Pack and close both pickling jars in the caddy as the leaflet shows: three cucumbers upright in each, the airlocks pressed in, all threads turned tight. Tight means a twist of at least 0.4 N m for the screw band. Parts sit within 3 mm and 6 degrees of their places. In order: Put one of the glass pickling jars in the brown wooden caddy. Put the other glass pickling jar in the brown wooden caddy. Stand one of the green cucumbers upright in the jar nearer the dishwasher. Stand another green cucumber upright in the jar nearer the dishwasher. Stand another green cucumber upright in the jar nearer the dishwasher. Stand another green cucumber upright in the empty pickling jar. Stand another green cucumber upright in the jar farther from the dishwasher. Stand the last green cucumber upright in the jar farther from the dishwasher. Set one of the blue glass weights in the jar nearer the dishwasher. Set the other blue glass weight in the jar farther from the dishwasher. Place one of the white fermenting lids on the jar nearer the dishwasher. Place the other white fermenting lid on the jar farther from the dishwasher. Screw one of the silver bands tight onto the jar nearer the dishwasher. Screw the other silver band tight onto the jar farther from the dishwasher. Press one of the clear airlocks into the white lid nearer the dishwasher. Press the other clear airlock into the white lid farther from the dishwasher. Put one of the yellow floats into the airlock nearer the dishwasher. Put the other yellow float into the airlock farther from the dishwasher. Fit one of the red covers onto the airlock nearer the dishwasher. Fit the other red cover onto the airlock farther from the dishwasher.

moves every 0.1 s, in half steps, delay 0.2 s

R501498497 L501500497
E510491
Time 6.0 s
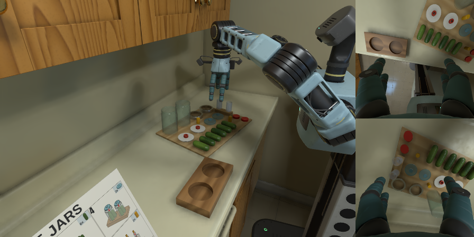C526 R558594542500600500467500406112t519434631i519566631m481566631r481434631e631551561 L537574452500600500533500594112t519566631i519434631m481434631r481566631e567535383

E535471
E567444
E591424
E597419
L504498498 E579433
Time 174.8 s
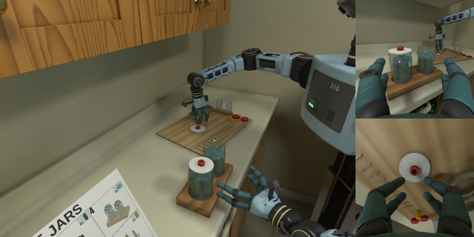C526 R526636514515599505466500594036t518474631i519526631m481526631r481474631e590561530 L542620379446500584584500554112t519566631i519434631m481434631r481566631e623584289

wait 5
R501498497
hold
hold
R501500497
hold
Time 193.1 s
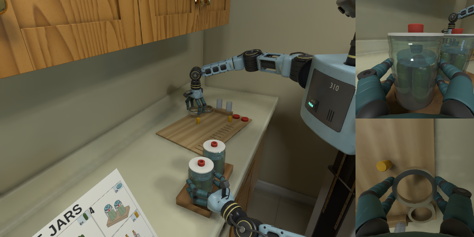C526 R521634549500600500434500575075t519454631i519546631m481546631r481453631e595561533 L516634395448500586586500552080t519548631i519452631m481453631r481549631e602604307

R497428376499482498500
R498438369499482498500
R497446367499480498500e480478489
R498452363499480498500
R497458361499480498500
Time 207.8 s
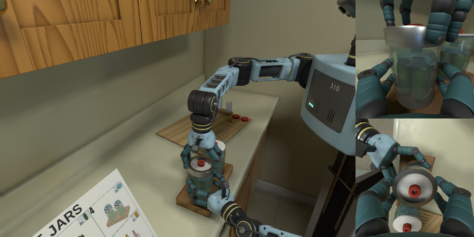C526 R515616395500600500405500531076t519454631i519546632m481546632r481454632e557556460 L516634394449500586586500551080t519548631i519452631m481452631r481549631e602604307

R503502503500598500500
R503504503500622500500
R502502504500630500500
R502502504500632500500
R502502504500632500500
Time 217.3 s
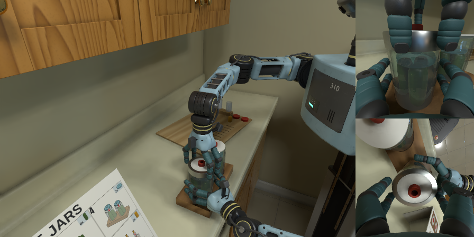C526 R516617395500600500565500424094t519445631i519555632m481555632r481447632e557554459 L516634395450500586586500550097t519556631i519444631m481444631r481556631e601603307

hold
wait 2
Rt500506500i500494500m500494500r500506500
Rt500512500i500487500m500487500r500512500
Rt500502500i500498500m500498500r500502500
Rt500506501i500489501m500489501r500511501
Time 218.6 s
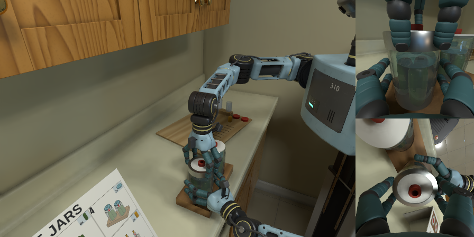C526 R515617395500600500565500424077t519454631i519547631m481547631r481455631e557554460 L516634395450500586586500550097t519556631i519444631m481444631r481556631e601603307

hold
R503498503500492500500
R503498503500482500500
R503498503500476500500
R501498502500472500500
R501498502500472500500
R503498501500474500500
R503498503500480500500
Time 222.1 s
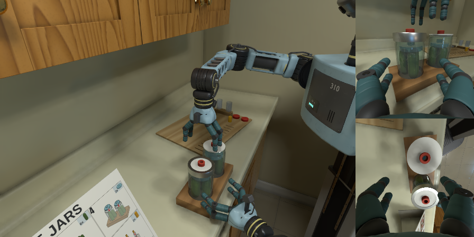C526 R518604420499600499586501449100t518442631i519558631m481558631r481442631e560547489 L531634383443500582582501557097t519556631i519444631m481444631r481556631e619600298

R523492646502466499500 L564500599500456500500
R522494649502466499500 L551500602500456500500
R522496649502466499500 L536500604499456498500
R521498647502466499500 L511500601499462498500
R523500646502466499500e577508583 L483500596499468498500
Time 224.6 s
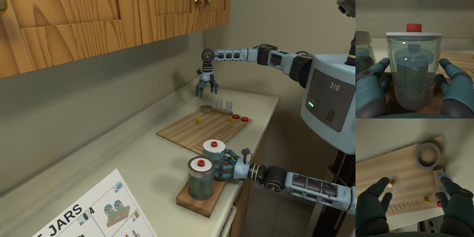C526 R539620564500600498580501560100t518442631i519558631m481558631r481442631e610559538 L531634422412500548548500588097t519556631i519444631m481444631r481556631e645625357

R509588548
R506574526
R506546508
hold
hold
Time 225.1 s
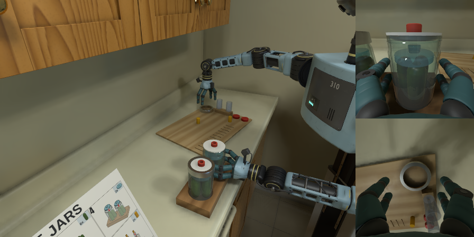C526 R540636575501600499577500564100t518442631i519558631m481558631r481442631e603562536 L531634422412500548548500588097t519556631i519444631m481444631r481556631e645624357

R501500497501500502500
hold
hold
hold
hold
R504498498
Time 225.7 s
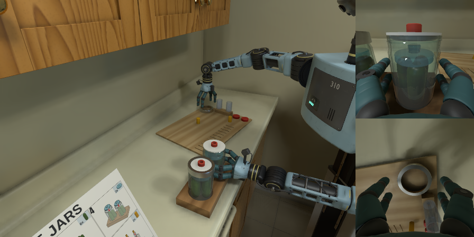C526 R540638575500600500577500564100t518442631i519558631m481558631r481442631e603562536 L531634422412500548548500588097t519556631i519444631m481444631r481556631e645624357

hold
hold
L502500495
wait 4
R501514497 L500498496
R500532496
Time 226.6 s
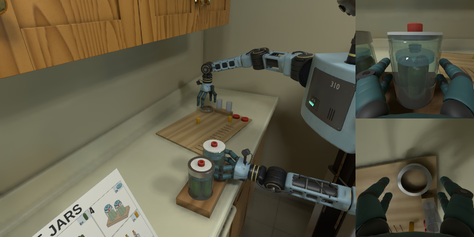C526 R540638575500600500577500564100t518442631i519558631m481558631r481442631e603562536 L531634422412500548548500588097t519556631i519444631m481444631r481556631e645624357

R500544496
R501544497502500499500
R503534497
R503524497
R503514497
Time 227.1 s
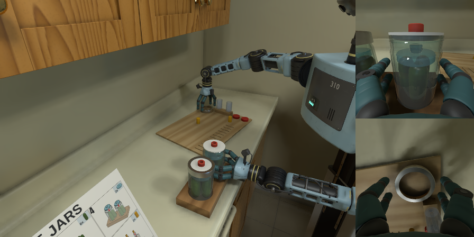C526 R540646575500600500577500564100t518442631i519558631m481558631r481442631e600565535 L531634422412500548548500588097t519556631i519444631m481444631r481556631e645624356

hold
hold
Rt500506500i500494500m500494500r500505500 Lt500494500i500505500m500506500r500494500
Rt500512500i500488500m500488500r500511500 Lt500488500i500511500m500512500r500488500
Rt500512500r500511500 Lt500488500i500511500m500512500r500488500
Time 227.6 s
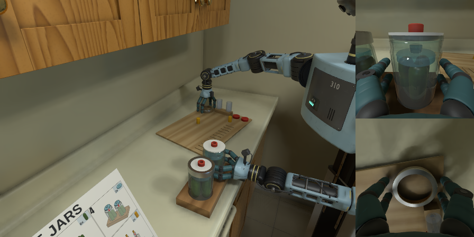C526 R540647575500600500577500564098t518444631i519557631m481557631r481443631e600566535 L531634422412500548548500588094t519555631i519444631m481445631r481555631e645624356

Rt500510500i500489500m500489500r500511500 Lt500501500i500511500m500511500r500501500
Rt500499500i500496500m500501500r500504500 Lt500496501i500505501m500507501r500494501
Rt500504500i500494500m500494500r500505500 Lt500485500i500518500m500520500r500479500
Rt500514500i500480500m500479500r500519500 Lt500475499i500530498m500531498r500463497
Rt500523498i500467496m500466496r500533496 Lt500474498i500534496m500535496r500461495
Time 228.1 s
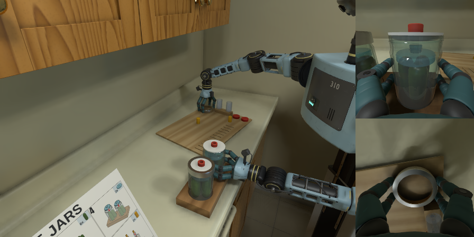C526 R540647575500600500577500564078t518453631i519548631m481548631r481453631e600566535 L531634422412500548548500588081t519549631i519452631m481453631r481549631e645624356

Rt500525498i500464495m500463495r500536495 Lm500536495
Ri500464495 Li500535496r500463495
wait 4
R502496495
R501496493
hold
R502496495
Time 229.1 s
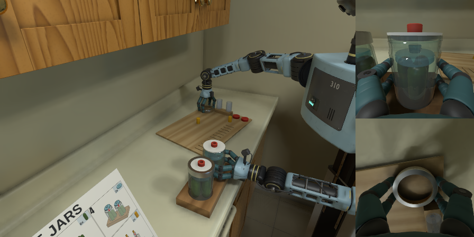C526 R540647575500600500577500564075t519455631i519547631m481547631r481454631e600565535 L531634422412500548548500588080t519548631i519452632m481452631r481548631e645624356

hold
hold
R502470495
R503440490
R501408471500498500500
R500392448500496500500
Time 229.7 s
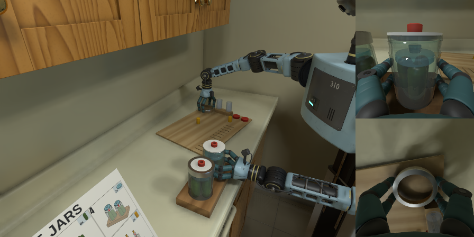C526 R540642574500600500577500564075t519455631i519547631m481547631r481454631e602564535 L531634422412500548548500588080t519548631i519452632m481452631r481548631e645624356

R499386425500492500500
R497388408500486500500
R498396395500480500500
R495408383499474498500
R495422372499470498500
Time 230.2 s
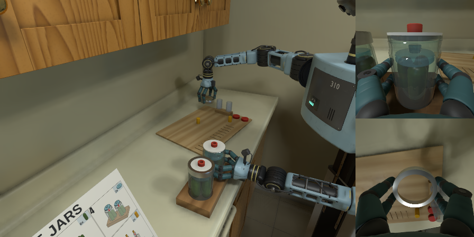C526 R539623560499600501572500569075t519455631i519547631m481547631r481454631e613559539 L531634422412500548548500588080t519548631i519452632m481452631r481548631e645624356

R494436364497466499500
R494450358497462499500
R495462355497460499500
R493472351499460498500
R494480349499460498500
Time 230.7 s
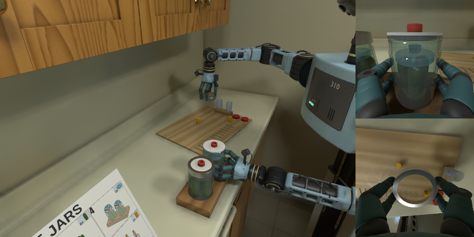C526 R537609531499600501552500586075t519455631i519547631m481547631r481454631e614558539 L531634422412500548548500588080t519548631i519452632m481452631r481548631e645624357

R494486347499460498500
R494488347497460499500e445490486 Le500500500
R494490347497460499500e436486481
R494490349497460499500
R494492349497462499500
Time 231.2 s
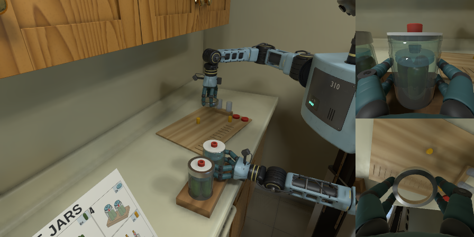C526 R535607505499600501529499596075t519455631i519547631m481547631r481454631e605556537 L531634422412500548548501588080t519548631i519452632m481452631r481548631e645624357

R496492348497462499500
R494492347497462499500
R495490346500460500500
R494490347500460500500e405484431
R496490348498460501500
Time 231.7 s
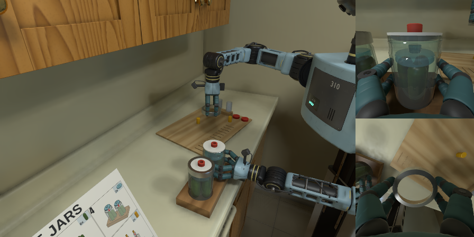C526 R533605472500600501500499600075t519455631i519547631m481547631r481454631e587554528 L531634422412500548548500588080t519548631i519452632m481452631r481548631e645624357

R494490349497462499500
R494490349498462501500
R494492347498466501500
R494496349498468501500
R496506357498476501500
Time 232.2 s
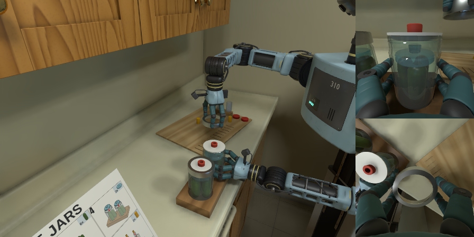C526 R532604445500600501477499597075t519455631i519547631m481547631r481454631e569552511 L531634422412500548548500588080t519548631i519452632m481452631r481548631e645624357

R498518373498484501500
R500532409
R501540445498496501500
R501534476
hold
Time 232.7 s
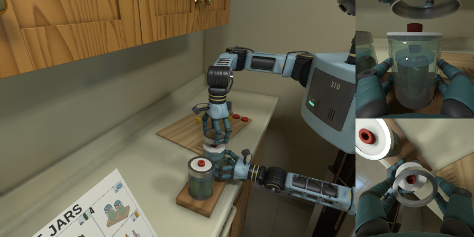C526 R531608423500600501466499594075t519455631i519547631m481547631r481454631e560553493 L531634422412500548548500588080t519548631i519452632m481452631r481548631e645624357

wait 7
Ri501464495m501463495r501535495
Ri501464495m501463495r501535495
R502500499i501464495m501463495r501535495
Ri501464495m501463495r501534495
Ri501464495m501463495r501534495
Ri501464495m501463495r501534495
Ri501464495m501463495r501535495
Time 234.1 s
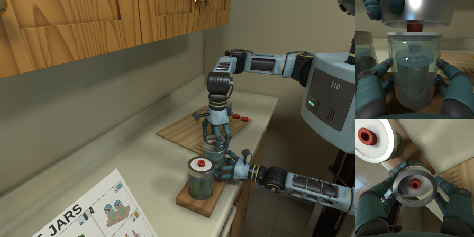C526 R531610422500600500466500594075t519455631i519547631m481547631r481454631e560555493 L531634422412500548548500588080t519548631i519452632m481452631r481548631e645624357

Ri501464495m501463495r501535495
Ri501464495m501463495r501534495
R502500499i501464495m501463495r501534495
R500504500i501464495m501463495r501534495
R498508501i501464495m501463495r501535495
R498510501i501464495m501463495r501535495
R500512500i501464495m501463495r501534495
R502512499i501464495m501463495r502534495
R504512498i502464495m502463495r502534495e500500500
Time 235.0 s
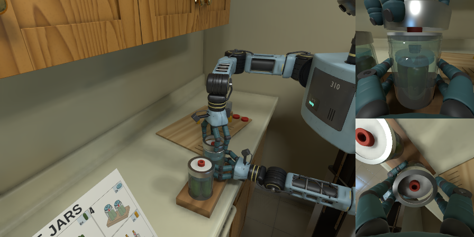C526 R530612422500600500466500594075t519455631i519547631m481547631r481454631e560555493 L531634422412500548548500588080t519548631i519452632m481452631r481548631e645624357

R504512498i502464495m502463495r502535495e500500500
R504510498i502464495m502463495r502535495e500500500
R502510499i502464495m502463495r502535495e500504500
Ri502464495m502463495r502535495e500504500
Ri502464495m502464495r502535495
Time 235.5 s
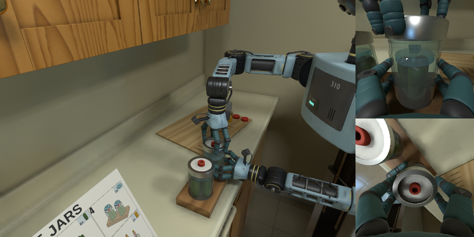C526 R530615422500600500466500594075t519455631i519546631m481547631r481454631e560556492 L531634422412500548548500588080t519548631i519452632m481452631r481548631e645624357

R502498499i502464495m502464495r502535495 L502498499
Ri502464495m502464495r502535495
Ri502464495m502464495r502535495
Ri502464495m502464495r502535495
Ri502464495m502464495r502535495
Ri502464495m502464495r502535495
R503500501i502464495m502464495r502535495
R503500501500532500500i502464495m502464495r502535495
R503502501500574500500i502464495m502464495r502535495
R503502501500612500500i502464495m502464495r502535495
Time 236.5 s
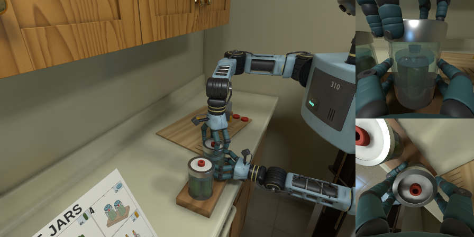C526 R530615422500600500466500594075t519455631i519546631m481547631r481454631e560556492 L531634422412500548548500588080t519548631i519452632m481452631r481548631e645624357

R503502501500632500500i502464495m502464495r502535495
R503502501501638502500i502464495m502464495r502535495
R503500501501640502500i502464495m502464495r502535495
R502500499501640502500i502464495m502464495r502535495
R502500499498640501500i502464495m502464495r502535495
